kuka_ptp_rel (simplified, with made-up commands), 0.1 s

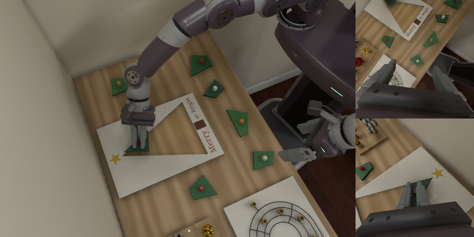R joints 12 78 -9 62 56 42 79, 688 -194 64, 42 48 -77, 75 -67 -1, 15. L joints 0 9 6 132 50 30 57, 386 104 219, 20 -38 -90, -97 -22 -13, 94. Torso joints 705. Camera 771 122 892, -25 -34 -91, -80 60 0

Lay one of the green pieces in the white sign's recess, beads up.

R: PTP_REL {A1 -0.01, A2 0.07, A3 -0.03, A4 -0.09, A5 -0.05, A6 0.02, A7 0.08}
R: GRIP(0.0)
